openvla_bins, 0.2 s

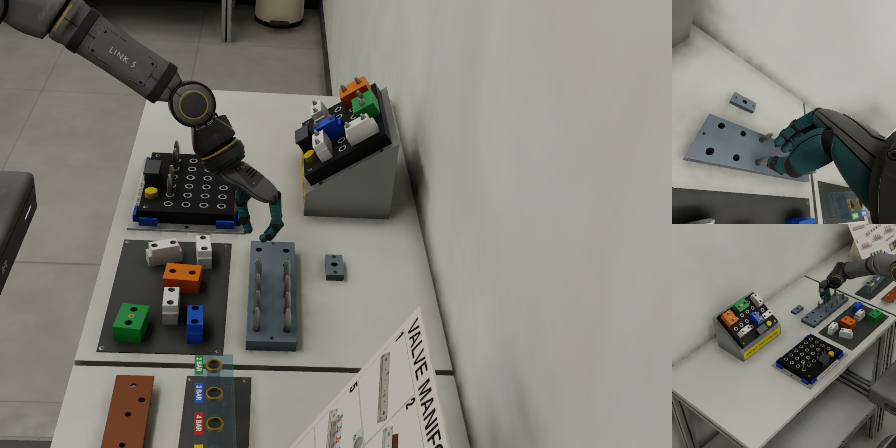R -119 8 1392, -9 83 55, 92 28 -28, 17, tips 12 25 105, 18 54 106, 4 54 105. Base. Camera 880, 8 -83 -55

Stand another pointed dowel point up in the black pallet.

128 147 136 128 128 128 53 128 128 128 128 128 128 128 128 128 128 128 128
